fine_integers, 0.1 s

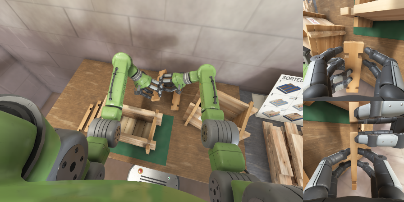R 579 66 175, 0 80 -60, 1 60 80, 8, tips 19 -10 146, 18 14 146, -18 13 146, -18 -11 146. L 510 89 182, 0 -59 -81, 0 81 -59, 52, tips 18 34 146, 18 -34 146, -18 -34 146, -18 34 147. Base. Head 13 60. Camera 99 15 829, 48 11 -87, 22 -97 0
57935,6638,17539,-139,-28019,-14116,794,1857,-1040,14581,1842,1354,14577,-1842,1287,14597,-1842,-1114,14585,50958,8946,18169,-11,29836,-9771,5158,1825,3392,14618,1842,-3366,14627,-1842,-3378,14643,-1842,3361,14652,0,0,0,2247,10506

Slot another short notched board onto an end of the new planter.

57843,6715,17555,-143,-28018,-14119,0,1846,2134,12537,1842,-2908,11523,-1842,-3121,11342,-1842,3115,11452,50906,11081,19894,-146,29818,-9768,6011,1825,3795,14617,1842,-3809,14627,-1842,-3820,14643,-1842,3800,14653,12,14,-2,2242,10505
